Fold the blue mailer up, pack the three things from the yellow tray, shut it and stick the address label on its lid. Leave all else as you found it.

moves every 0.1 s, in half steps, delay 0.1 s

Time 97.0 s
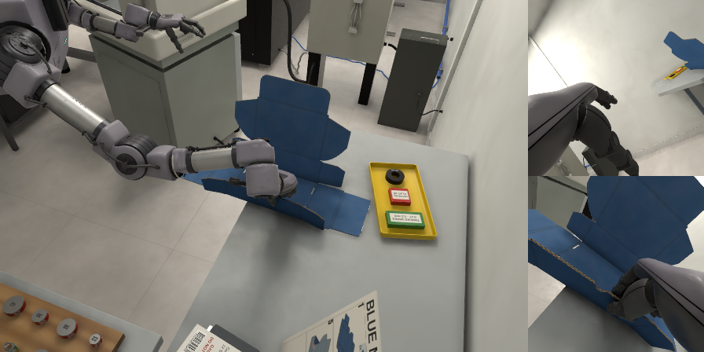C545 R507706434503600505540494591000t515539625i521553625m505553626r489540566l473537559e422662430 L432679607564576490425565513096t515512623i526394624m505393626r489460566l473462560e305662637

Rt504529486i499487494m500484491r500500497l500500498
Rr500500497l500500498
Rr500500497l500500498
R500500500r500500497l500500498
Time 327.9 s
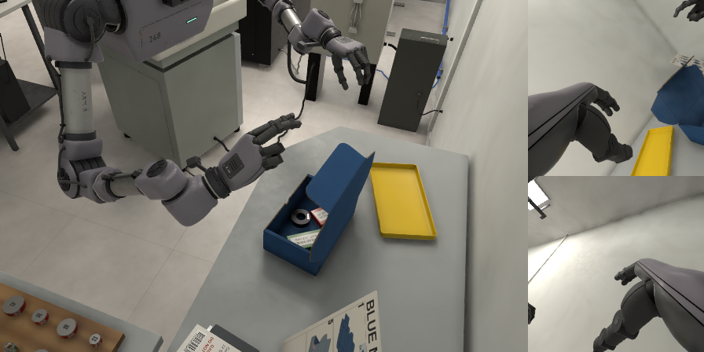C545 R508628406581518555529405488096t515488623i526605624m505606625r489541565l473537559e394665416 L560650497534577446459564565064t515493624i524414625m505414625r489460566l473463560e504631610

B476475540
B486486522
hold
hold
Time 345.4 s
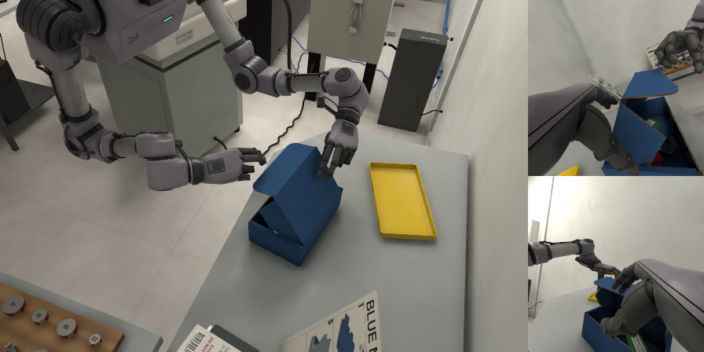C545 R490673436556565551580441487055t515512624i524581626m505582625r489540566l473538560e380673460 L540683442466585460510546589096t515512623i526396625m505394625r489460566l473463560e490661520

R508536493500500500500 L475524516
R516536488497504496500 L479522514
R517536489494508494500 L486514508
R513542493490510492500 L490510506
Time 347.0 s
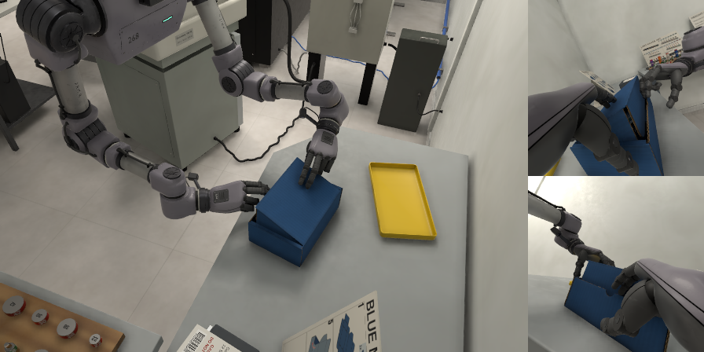C545 R496703433574561528566427483053t515512624i524581626m505579625r489540566l473538560e378673464 L529696448466585459509546588096t515512623i526391623m505392625r489460566l473463560e479667526

R486482497 L494510503i499507503m500503501
R472470496m500506501 L492512507m500503501
R465464497 L489514508i499508503m500504501
R464464499m500499500 L491512509
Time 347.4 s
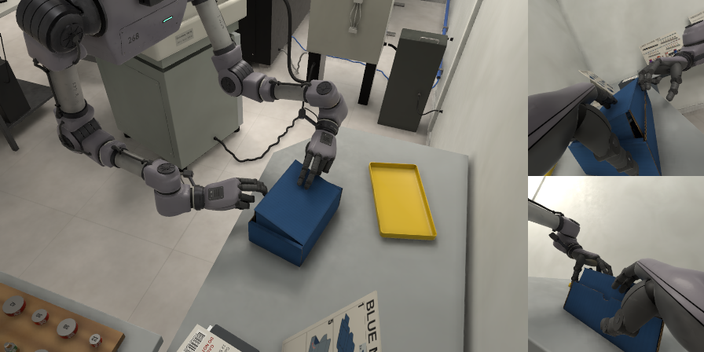C545 R492698432574561527567427483056t515512624i524581626m505585626r489540566l473538560e375672464 L528698448466585459509546588096t515512623i526395625m505393625r489460566l473463560e479668527

R466466500m500497499 L491512509
R467468498 L491512509i500502501
R476476498 L482514513i500501500
R486486501 L475518516
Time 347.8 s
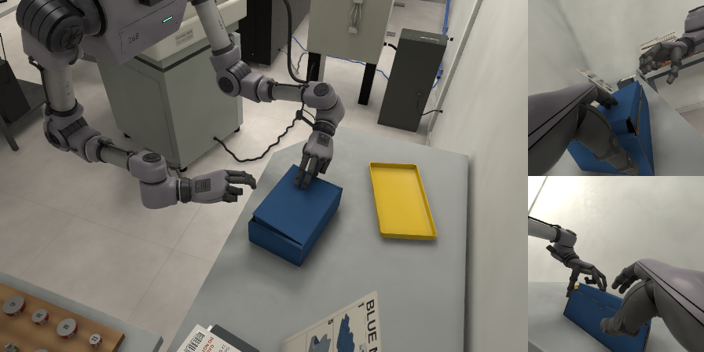C545 R485691432574562528567427483055t515512624i524581626m505583625r489540566l473538560e367670464 L526700450466585460509546588096t515512623i526398626m505394626r489460566l473463560e477669528

L482514513i500498499m500502500
Li500496499
R501500498 Li501494498
Li501494498
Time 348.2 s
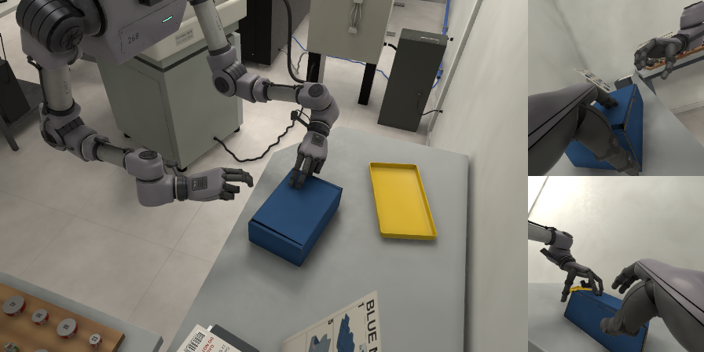C545 R484690432574561528567427483055t515512624i524581626m505582625r489540566l473538560e365669464 L523702452466585460509546589096t515512623i525399626m505394625r489460566l473463560e474670530

hold
R499500502
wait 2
L500504500
L497508501
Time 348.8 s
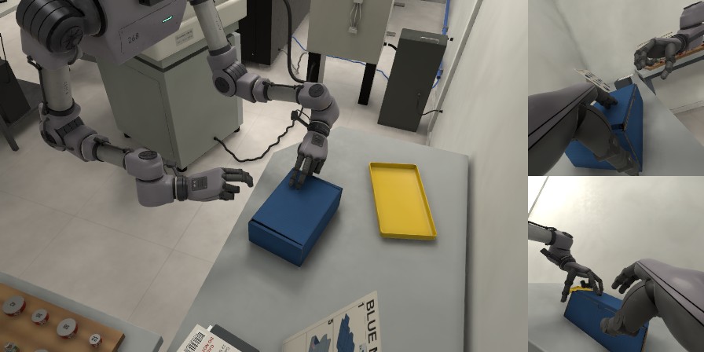C545 R484690432574561528567427483055t515512624i524581626m505582625r489540566l473538560e365669464 L523702452466585460510546589096t515512623i526396625m505394625r489460566l473463560e474670530

L497512501
L497514501
L497512501
L496512503m500503501
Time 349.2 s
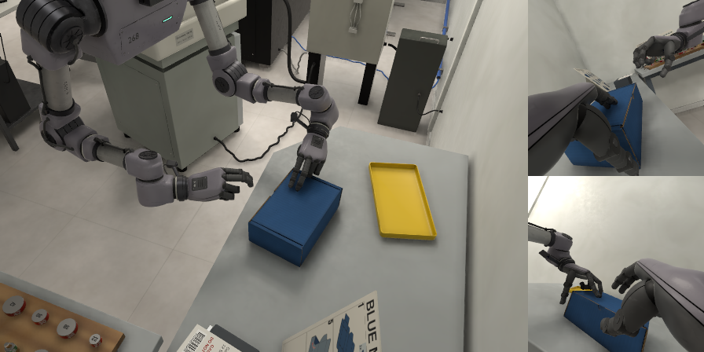C545 R484690432574561528567427483055t515512624i524581626m505582625r489540566l473538560e365669464 L523704452466585460510546588096t515512623i526396625m505393625r489460566l473463560e474670530

L496510503
Lm500505501
hold
L498500499500500500500
L498500499502500501500m500506502
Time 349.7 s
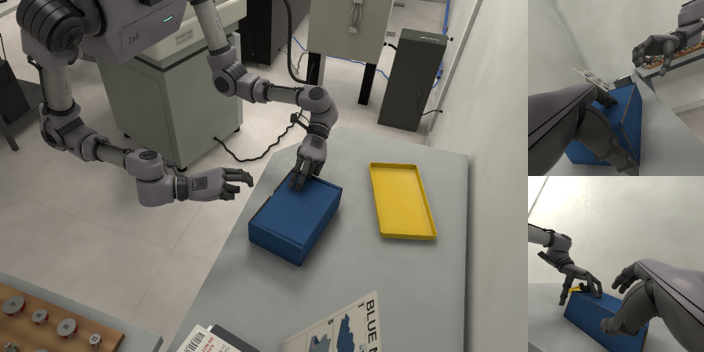C545 R484690432574561528567427483055t515512624i524581626m505582625r489540566l473538560e365669464 L523704452467585459510546588096t515512623i526396625m505392625r489460566l473463560e474670531

hold
Lm500505501
Lm500505501
hold
Lm500505501
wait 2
L498464499
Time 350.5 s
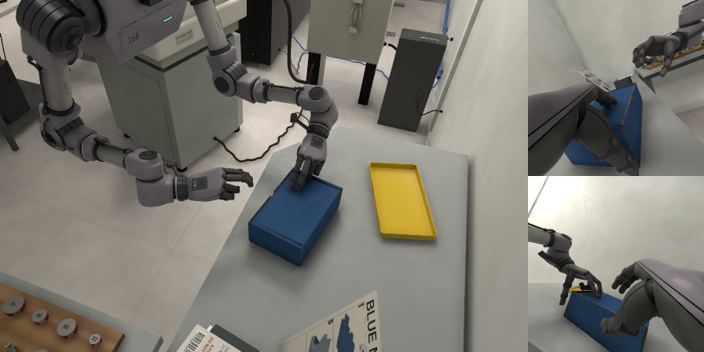C545 R484690432574561528567427483055t515512624i524581626m505582625r489540566l473538560e365669464 L523704452466585459510546588096t515512623i526396625m505393625r489460566l473463560e474670531

L498432499
L500448500m500499500
Lm500496499
L500498500502502501500
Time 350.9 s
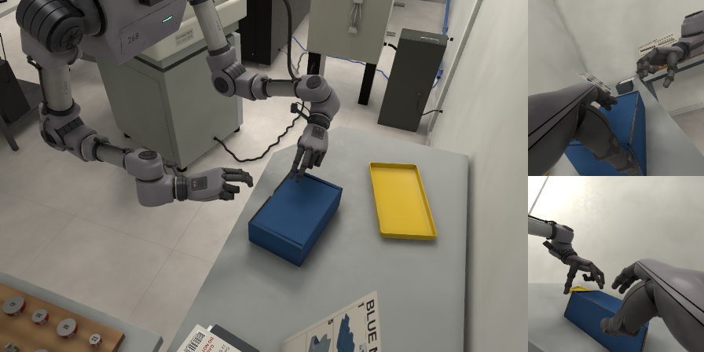C545 R484690432574561528567427483055t515512624i524581626m505582625r489540566l473538560e365669464 L523695452467585460510546588096t515512623i526396625m505398626r489460566l473463560e473670530

hold
L501500498500500500500m500499500
hold
hold
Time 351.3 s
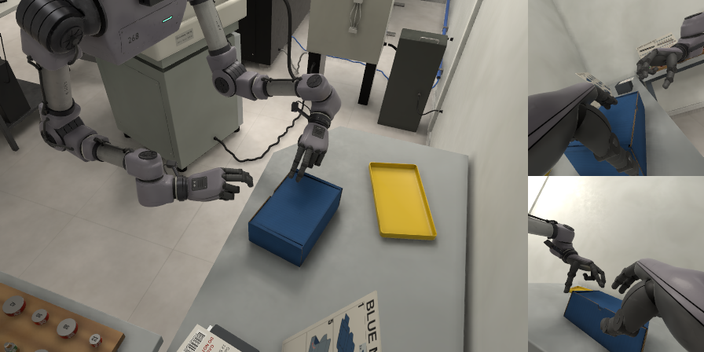C545 R484690432574561528567427483055t515512624i524581626m505582625r489540566l473538560e365669464 L523694452466585460510545589096t515512623i526396625m505394625r489460566l473463560e474670530

hold
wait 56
Rt500503500i500497500m500497500 L500476504499500502500t500492502i500504501m500503500
Rt500505500i500495500m500493500 L501450507500498504500t500490502i500505501m500505500
Rm500495500 L501444503502500501500t500491501i500504500
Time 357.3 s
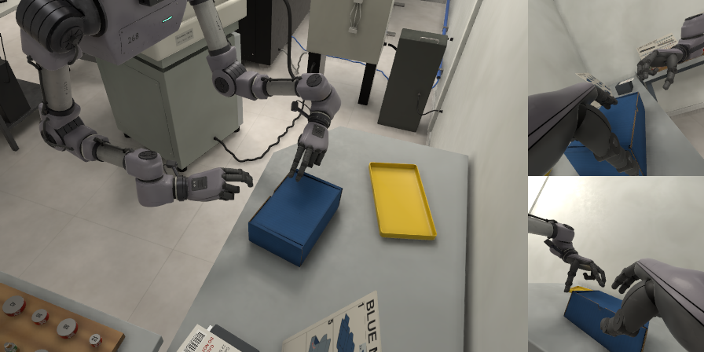C545 R484690432574561528567427483054t515512624i524581626m505582625r489540566l473538560e365669464 L523692453466585460510546589096t515511623i526397625m505394625r489460566l473463560e474670530

Rt500504500i499495500m500495500 L500450496499502497500i500499499m500505500
Rt500504500i500495500m500496500 L499468493t500497500i500497498m500505500
Rt500504500m500496500 L499490497500500500500t500496500i500496498m500505500
Rt500501500m500499500 Lt500495500i501491498m500505500
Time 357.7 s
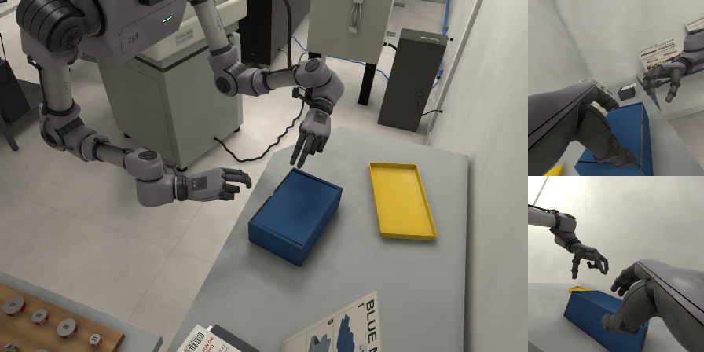C545 R484690432574561528567427483042t515517624i523575626m505575625r489540566l473538560e365669464 L523682452466585460510545588084t515501625i525405627m505401625r489460566l473463560e475669529

Rt500506499i500496499m500497499r500500499l500500499 Lm500505500
Rt500501500i500500499m500499500l500499500 Lt500496500m500505500
Rt500501500i500501500l500500501 Lt500496500m500505500
Rl500500501 Lt500496500m500505500
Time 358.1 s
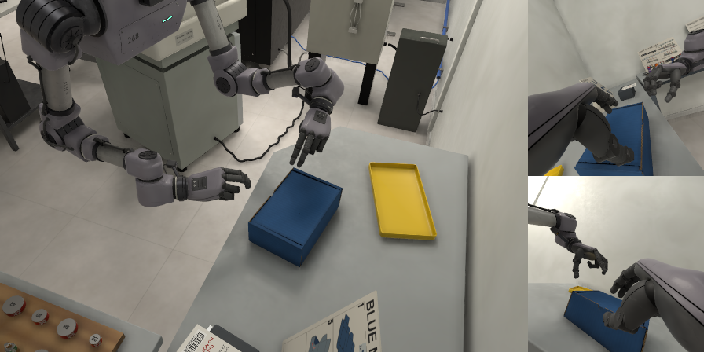C545 R484690432574561528567427483034t515522624i523571625m505572625r489540566l473537559e365669464 L523682452466585460510545589078t515496625i525399626m505407625r489460566l473463560e475669529

Rr500500501 Lt500496500m500505500
Lt500496500m500505500
R500498500 L500498500m500505500
R500490500e500490500 L500490500t499497500m500505500e500490500
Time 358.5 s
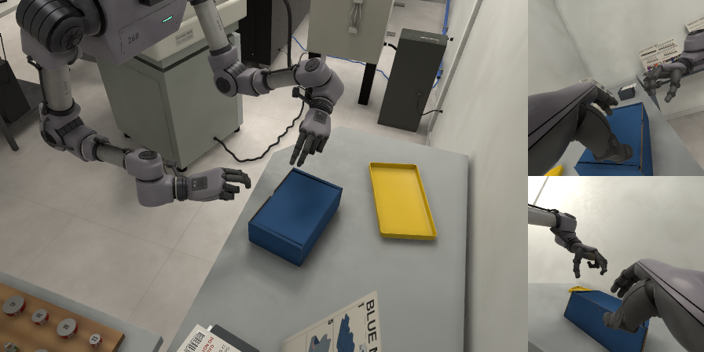C545 R484690432574561528567427483036t515521624i523573626m505572625r489540566l473537560e365669464 L523682452466585460510545589071t516492625i526398626m505413625r489460566l473463560e475669529

R500476500e500476500 L500476500t499497500m500505500e498476499
R500462500e500464500 L500462500t500497500m500505500e500464500
R500452500e501460503 L500452500t500497500m500505500e501460498
R500452500e501458503 L500450500t500497500m500505500e501458498
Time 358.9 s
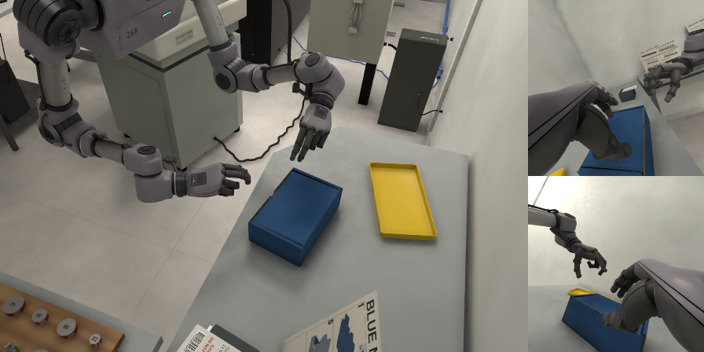C545 R484685432574561528567427483036t515521624i523573626m505572625r489540566l473537560e365665464 L523677452466585460510545589065t515488625i526398626m505419625r489460566l473463560e475665529

R500454500e502458501 L500454500m500505500e501458498
R500462500e500460500 L500462500t500498500m500505500e500460500
R500462500e500460500 L500462500t500497500m500505500e500460500
R500460500e500460500 L500462500m500505500e500460500
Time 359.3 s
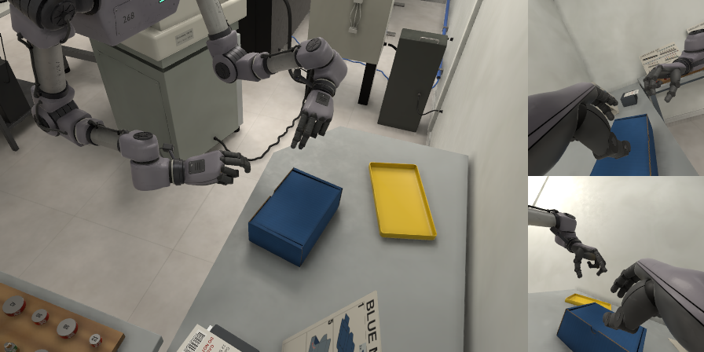C545 R484675432574561528567427483036t515521624i523573626m505572625r489540566l473537560e365656464 L523667452466585460510545589059t515485625i526398626m505425625r489460566l473463560e475656529

R500458500e500460500 L500458500t500497500m500505500e500460500
R500464500e500462500 L500462500t500497500m500505500e500462500
R500472500e499462497 L500472500m500505500e497462501
R500486500e500474496 L500486500t500497500m500505500e497474501
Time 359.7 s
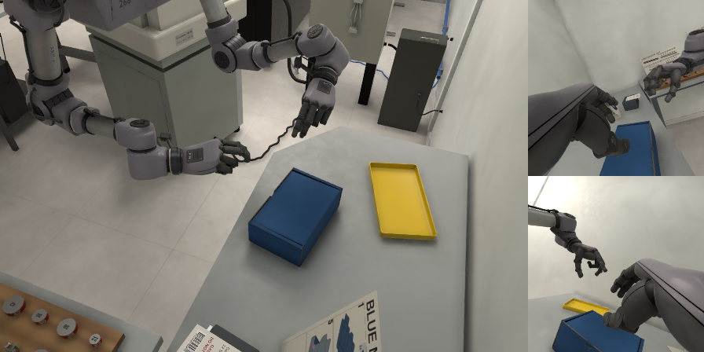C545 R484666432574561528567427483036t515521624i523573626m505572625r489540566l473537560e365647464 L523658452466585460510545589052t515482625i526398626m505432625r489460566l473463560e475647529

Lt500497500m500505500
R500500500 Lt500497500m500505500
L500500500t500497500m500505500
Lt500496500m500505500
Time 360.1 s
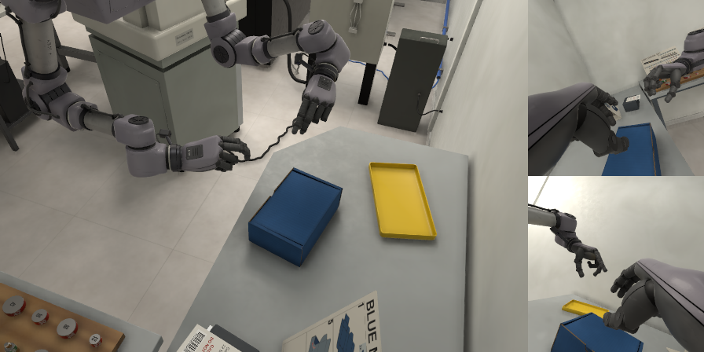C545 R484664432574561528567427483036t515521624i523573626m505572625r489540566l473537560e365643464 L523656452466585460510545589046t515479625i526398626m505438626r489460566l473463560e475644529

Lm500506500
Lt500496500m500506500
Lt500496500m500506500
Lt500496500m500505500
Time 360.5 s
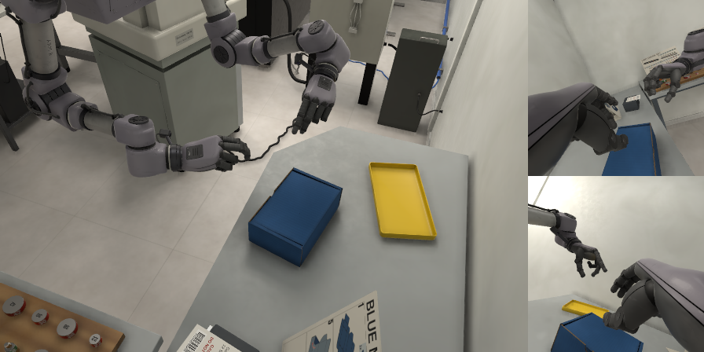C545 R484664432574561528567427483036t515521624i523573626m505572625r489540566l473537560e365643464 L523656452466585460510545589039t515475625i526398626m505445626r489460566l473463560e475644529

Lt500496500 B501501499
Lt500496500 B506505493
Lt500496500 B515513483
Lt500496500 B525521471
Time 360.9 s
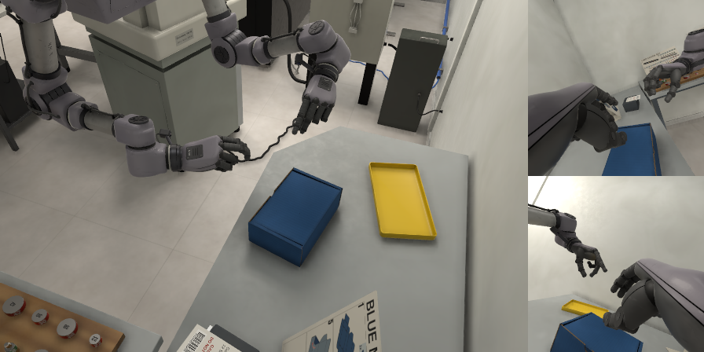C545 R484664432574562527567428483036t515521624i523573626m505572625r489540566l473537560e366643464 L523656452466585461511545589032t515470625i526398626m505449626r489460566l473463560e476644529

Lt500496500 B534528461
Lt500496500 B541534453
Lt500496500 B545537449
Lt500496500 B547538447
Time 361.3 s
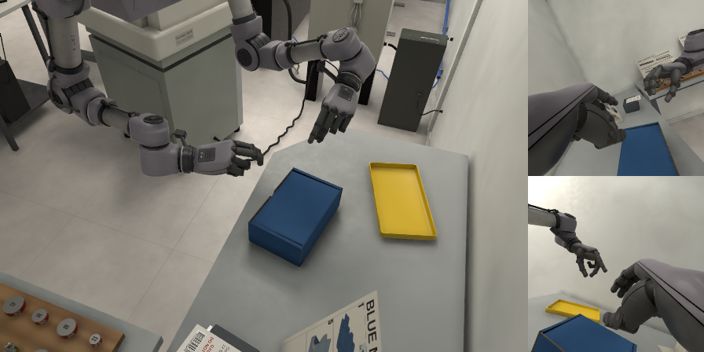C545 R494664426577561519564427475036t515521624i523573626m505572625r489540566l473537560e380643472 L535656442462585465521545587027t515466625i526398626m505450626r489460566l473463560e497644524

Lt500496500 B548539446
Lt500496500 B545536449
Lt500495500 B540532454
Lt500499499i500499500m500501499 B533528461
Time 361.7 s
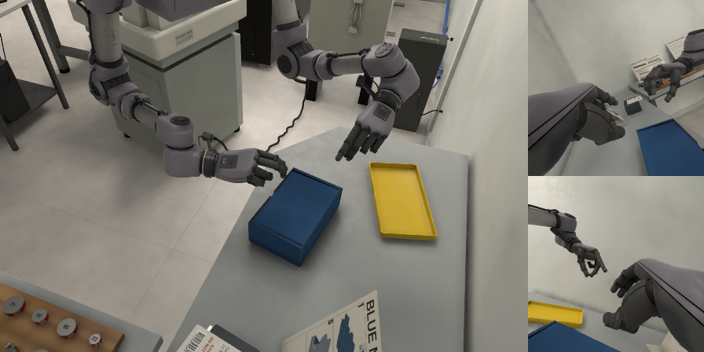C545 R508664417579561506559427465036t515521624i523573626m505572625r489540566l473537560e402643480 L551656425456585472535545582022t515461625i526398626m505450626r489460566l473463560e526644512

Lt500495498i500503501m500503499r500500499l500500499 B524521471
Lt500498500i500500499m500500499r500499500l500500499 B515513482
Li500503500r500500501l500500499 B507505492
Li500501499m500499500r500500501l500500501
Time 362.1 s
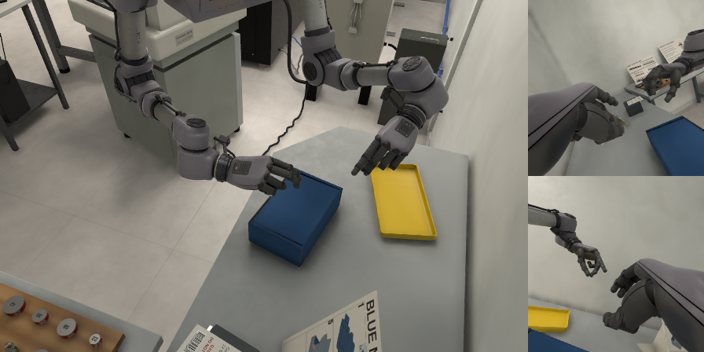C545 R514664410579561498556427460036t515521624i523573626m505572625r489540566l473537560e415643483 L558656414454585476542545579018t515458624i525399626m505450625r489460566l473462559e542644503

Li500499499l500500501
Li500497498m500501500
Li500496498
hold
